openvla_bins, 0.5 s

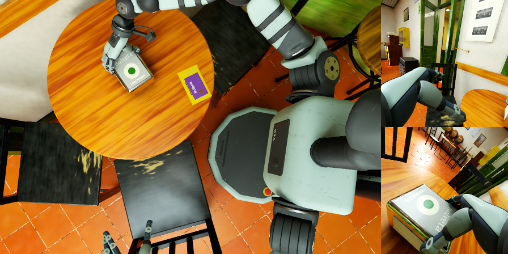R -213 -211 881, 10 25 96, -78 62 -8, 81, tips 15 -18 100, 18 93 102, 3 92 104, -11 91 101. L -144 240 633, -28 -77 57, 96 -20 21, 81, tips 13 10 103, 18 -89 104, 3 -89 105, -11 -90 102. Camera 1709, 0 -9 -100

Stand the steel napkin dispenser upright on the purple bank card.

162 130 104 121 68 91 255 128 128 128 128 128 128 128 128 128 128 128 128 129 127 128 128 128 128 255 128 128 128 128 128 128 128 128 128 128 128 128
